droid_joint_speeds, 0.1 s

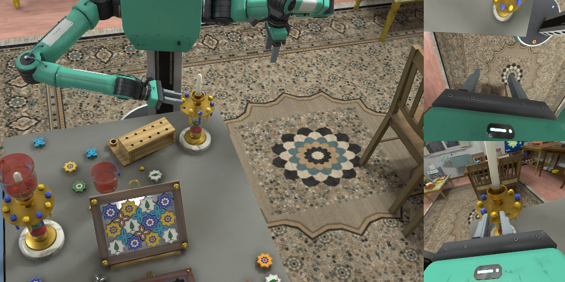R joints 76 36 -83 113 -60 31 -46, 477 83 1034, -14 93 -34, 99 15 1, 26. L joints 137 66 -102 104 -63 115 -40, 458 402 1259, 1 0 -100, -99 -14 -1, 65. Torso joints 608. Base. Camera 1793 105 2298, -66 6 -75, 1 100 7

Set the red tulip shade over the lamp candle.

[-0.02, 0.28, 0.10, 0.05, 0.24, 0.15, -0.21, 0.77, 0.01, -0.01, 0.00, -0.02, 0.01, 0.01, 0.00, 0.41, -0.007, 0.000, 0.000, 0.00]
